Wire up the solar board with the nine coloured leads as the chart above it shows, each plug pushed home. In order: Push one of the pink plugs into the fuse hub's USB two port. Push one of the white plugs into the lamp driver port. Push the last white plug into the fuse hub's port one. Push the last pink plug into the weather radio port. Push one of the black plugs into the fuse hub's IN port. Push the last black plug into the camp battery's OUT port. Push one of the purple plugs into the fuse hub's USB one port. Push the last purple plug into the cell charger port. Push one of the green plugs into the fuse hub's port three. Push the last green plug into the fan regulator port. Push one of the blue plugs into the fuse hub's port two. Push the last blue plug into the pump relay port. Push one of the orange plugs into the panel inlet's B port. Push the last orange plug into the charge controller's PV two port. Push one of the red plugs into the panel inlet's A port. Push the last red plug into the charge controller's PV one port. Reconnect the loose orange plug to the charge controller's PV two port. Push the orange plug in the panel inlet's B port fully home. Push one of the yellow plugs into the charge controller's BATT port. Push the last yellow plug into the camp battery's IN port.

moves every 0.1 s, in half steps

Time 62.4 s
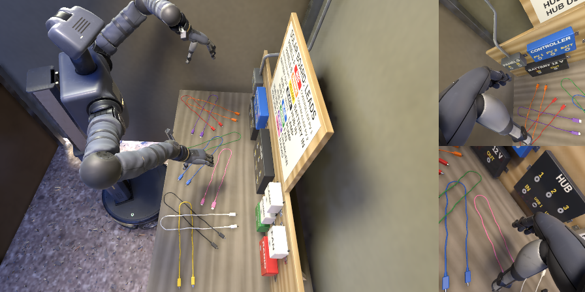C555 R487731386500600500593500537096t515488623i521606624m504606625r487607622l472604602e434631323 L488658476500600500407500462096t515512623i521394624m504394625r487393622l472396602e425631535

hold
Lm500502500
Li498500500m500519499r500511501l500502501
Li496500500m500544485r500542494l502524507
Li495500500m502554462r502563467l506554496
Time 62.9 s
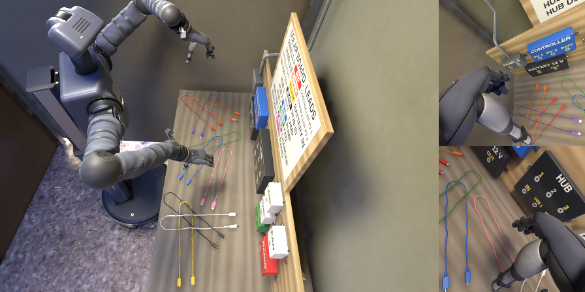C555 R487731386500600500593500537096t515488623i521606624m504606625r487607622l472604602e434631323 L488658476500600500407500462085t515512623i518395624m504430616r487425619l473412608e425631535

Lm502539457r503549448l507560468
Li498500500m502516470r502521458l505537455
Ll501510466
Lm500501494
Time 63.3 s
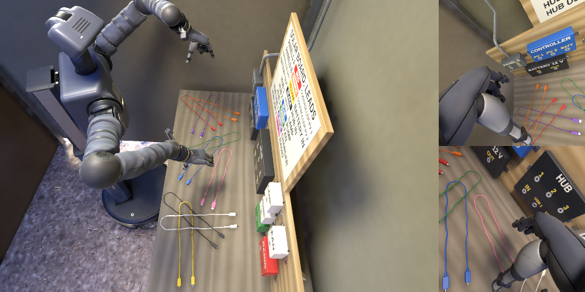C555 R487731386500600500593500537096t515488623i521606624m504606625r487607622l472604602e434631323 L488658476500600500407500462072t515512623i515395624m506456578r490460570l478462564e425631535

Lm500500496r500500498l500498495
Rm500498500 Lr500500498l500499497
Ri498500500m500481499r500489501l500498501 Lr500500498l501500498
Ri496500500m500456485r500458494l502476507 Lr500500498
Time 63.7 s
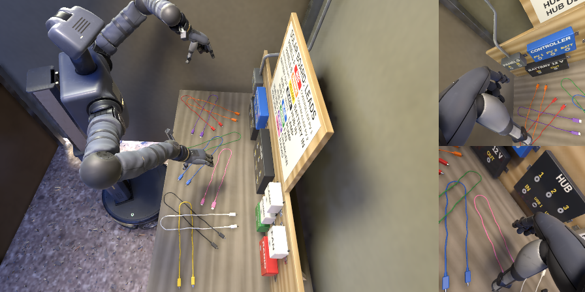C555 R487731386500600500593500537096t515488623i520606624m504593625r487598623l472602604e434631323 L488658476500600500407500462072t515512623i515394624m506456575r490461568l479461560e425631535

Ri495500500m502446462r502437467l506446496
Rm502461457r503451448l507440468
Ri498500500m502484470r502479458l505463455 Lr500499499
Rl501490466
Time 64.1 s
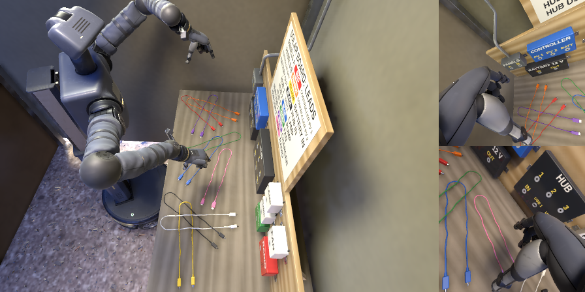C555 R487731386500600500593500537071t515488623i516604624m506544581r490540574l479538576e434631323 L488658476500600500407500462072t515512623i515394624m506456575r490460567l479461560e425631535

Rm500499494
Rm500500496r500500498l500502495
Rr500500498l500501497
R502498503501496497500r500500498l501500498
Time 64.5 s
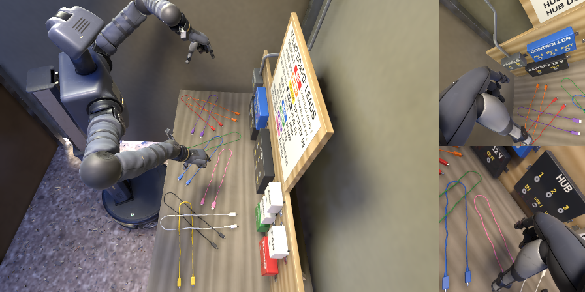C555 R487731386500600500593500538072t515488623i515606624m506544575r490539569l478539560e434631323 L488658476500600500407500462072t515512623i515394624m506456575r490460567l479461560e425631535

R505494508499490496500r500500498
R509488513499482491500
R513482520498476487500e495510492
R516478525498470482500r500501499
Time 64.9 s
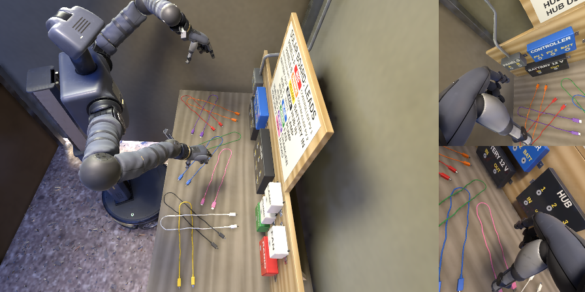C555 R490728389508600500586493551072t515488623i515606624m506544575r490539567l479539560e433632322 L488658476500600500407500462072t515512623i515394624m506456575r490460567l479461560e425631534

R520474527497464478500
R522468531496458472500e492518488
R524462537494452466500e490524485
R522456541493448459500e490524485
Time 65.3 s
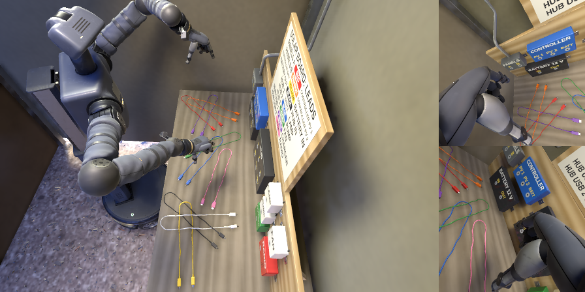C555 R496721396530595502562479576072t515488623i515606624m506544575r490540567l479539560e432635320 L488658476500600500407500462072t515512623i515394624m506456575r490460567l479461560e425631534

R521450544489444454500e493524485
R521442546488440448500e493526485
R519436547486438442500e493528485
R516432547484436434500e495534484
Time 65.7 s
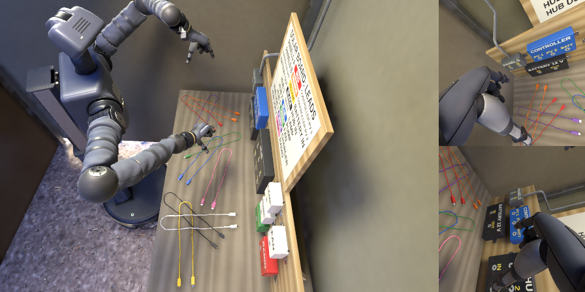C555 R501707407562577514512473596072t515488623i515606624m506544575r490540567l479539560e431640317 L488658476500600500407500462072t515512623i515394624m506456575r490460567l479461560e425631534

R512428547481436427500
R504424547481436419500
R499420546479436413500
R491420544478436407500
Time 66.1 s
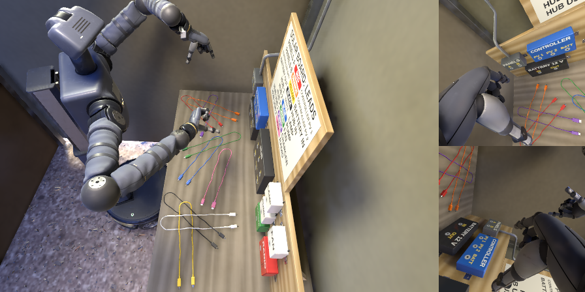C555 R502689418584535541456499590072t515488623i515606624m506544575r490540567l479539560e430648314 L488658476500600500407500462072t515512623i515394624m506456575r490460567l479461560e425631534

R482420543477438403500e507534493
R475424538477440398500
R467428533476442394500
R461434528477444391500
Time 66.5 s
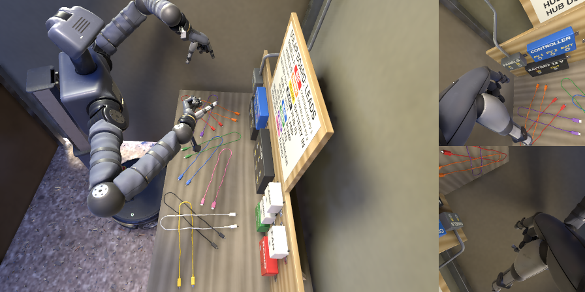C555 R497673426570490571441549564072t515488623i515606624m506544575r490540567l479539560e432655313 L488658476500600500407500462072t515512623i515394624m506456575r490460567l479461560e425631535

R458442523478444390500
R454454518479446387500
R454464511479448387500
R456474505478448390500
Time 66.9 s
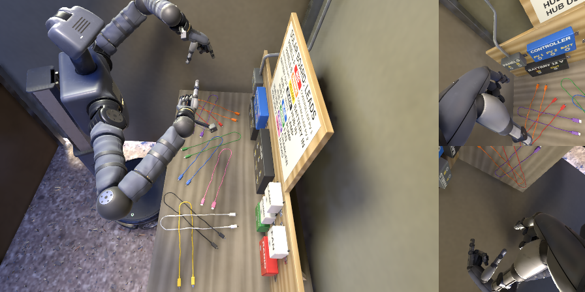C555 R484661431507468594490594533072t515488623i515606624m506544575r490540567l479539560e435662313 L488658476500600500407500462072t515512623i515394624m506456575r490460567l479461560e425631535

R460482500478448393500
R467492493478450397500
R472500487478452400500
R481506481476454404500
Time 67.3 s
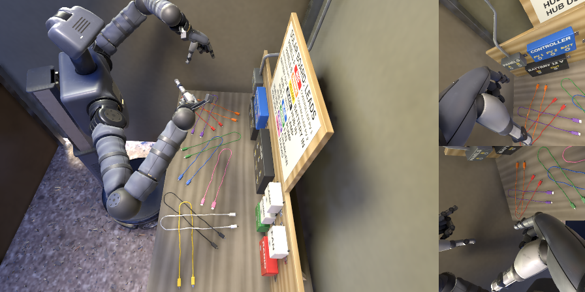C555 R475661428457499590551582525072t515488623i515606624m506544575r490540567l479539560e440667314 L488658476500600500407500462072t515512623i515394624m506456575r490460567l479461560e425631535

R490508478474456409500
R498508475474458417500
R506510472473460422500e527514511
R512508471472462428500e522506512 Le499498498
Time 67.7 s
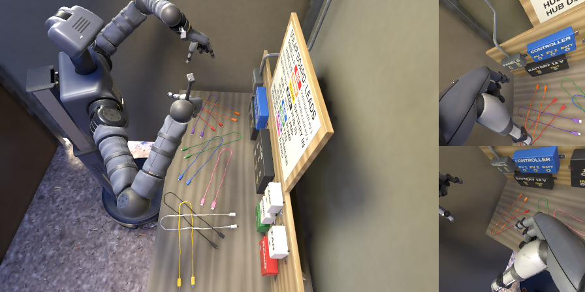C555 R474665423445541573580550532072t515488623i515606624m506544575r490540567l479539560e446671317 L488658476500600500407500463072t515512623i515394624m506456575r490460567l479461560e425631535

R515506469471466433500e522504512
R517502467472470439500
R521500470473472448500
R521496470475474454500
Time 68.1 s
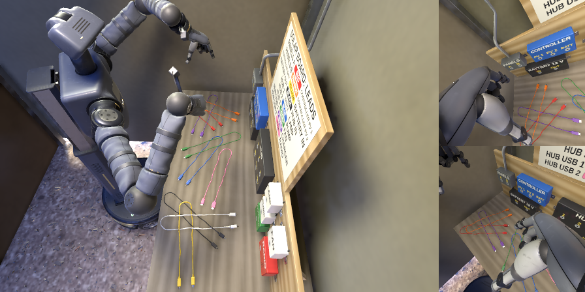C555 R479667414460579546587517547072t515488623i515606624m506544575r490540567l479539560e450672320 L488658476500600500407500462072t515512623i515394624m506456575r490460567l479461560e424631534

R520496472475478459500
R519496474477482465500
R516494477480484470500
R513492480484486475500
